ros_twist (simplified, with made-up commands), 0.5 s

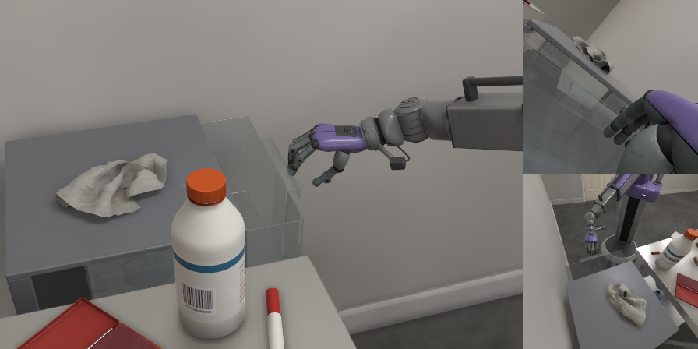R 742 -34 169, 43 25 -87, 73 46 50, 42, tips 15 19 122, 21 75 123, 4 76 123, -13 77 119, -28 79 107. Camera 282 907 942, 41 -69 -60, -85 -52 1

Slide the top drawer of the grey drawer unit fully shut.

twist: {linear: {x: 0.091, y: 0.103, z: -0.002}, angular: {x: 0.00, y: 0.01, z: 0.00}}
gripper: {position: 0.045}
thumb: {thumb_x: 0.000, thumb_y: 0.000, thumb_z: 0.000}
index: {index_x: -0.001, index_y: 0.002, index_z: 0.002}
middle: {middle_x: 0.000, middle_y: 0.000, middle_z: 0.000}
ring: {ring_x: 0.000, ring_y: 0.000, ring_z: 0.000}
little: {little_x: 0.000, little_y: 0.000, little_z: 0.000}
